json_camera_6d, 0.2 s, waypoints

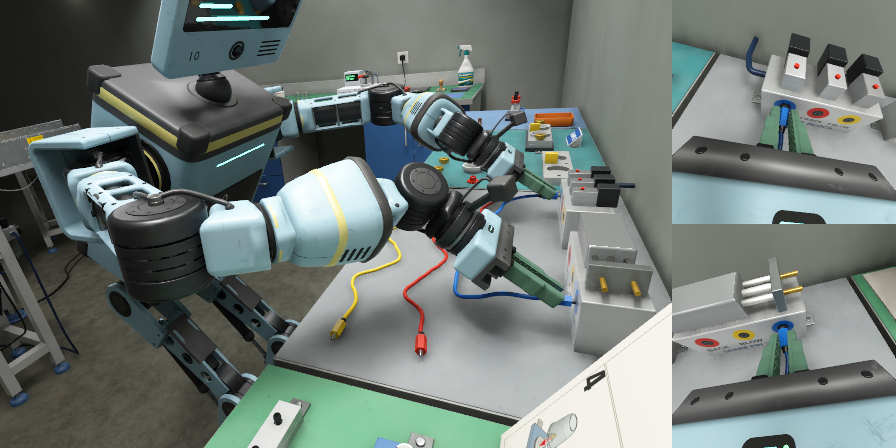R 271 85 511, 81 58 -12, -41 40 -82, 12. L 424 -66 811, 81 57 -11, -40 41 -82, 13. Base. Camera 374, -11 -91 -41
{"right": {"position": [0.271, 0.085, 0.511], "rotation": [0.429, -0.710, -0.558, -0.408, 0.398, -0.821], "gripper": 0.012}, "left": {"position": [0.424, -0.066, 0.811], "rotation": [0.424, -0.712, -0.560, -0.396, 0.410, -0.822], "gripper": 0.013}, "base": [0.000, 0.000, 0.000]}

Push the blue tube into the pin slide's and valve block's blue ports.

{"right": {"position": [0.287, 0.089, 0.504], "rotation": [0.423, -0.715, -0.557, -0.407, 0.399, -0.821], "gripper": 0.000}, "left": {"position": [0.442, -0.063, 0.804], "rotation": [0.426, -0.715, -0.555, -0.390, 0.408, -0.825], "gripper": 0.000}, "base": [0.000, 0.000, 0.000]}
